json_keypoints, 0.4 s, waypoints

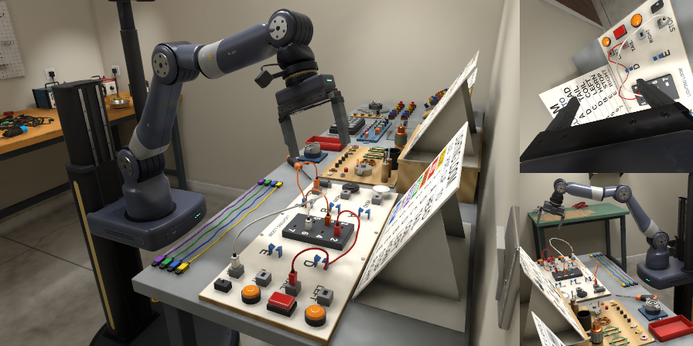R 680 -129 286, 33 -23 -91, -91 17 -37, 108. Base. Camera 924 -781 511, -46 81 -37, 88 48 -6
{"arm": {"points": [640.2, -101.7, 395.4, 738.6, -140.1, 309.7, 621.9, -118.7, 261.7]}, "base": [0.0, 0.0, 0.000]}

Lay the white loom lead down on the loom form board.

{"arm": {"points": [630.9, -56.6, 343.2, 699.6, -118.7, 259.3, 636.3, -111.0, 230.8]}, "base": [0.0, -0.1, 0.000]}
